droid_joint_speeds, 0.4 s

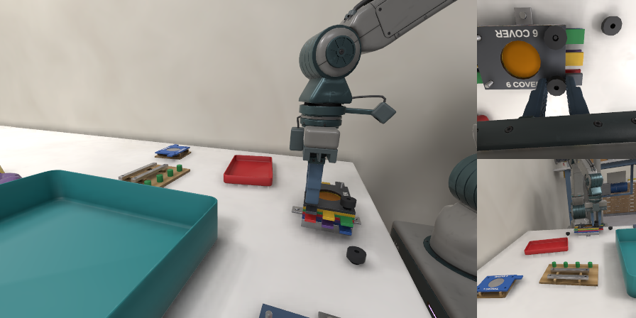R joints -8 2 13 122 -1 56 -161, 397 126 65, 0 -1 -100, -4 100 -1, 24. Torso joints 374. Base. Camera 416 521 231, 28 -92 -28, -96 -29 2

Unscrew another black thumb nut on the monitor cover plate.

[0.00, 0.00, 0.00, 0.00, 0.00, 0.00, 0.12, 0.84, 0.000, 0.000, 0.000, 0.000]
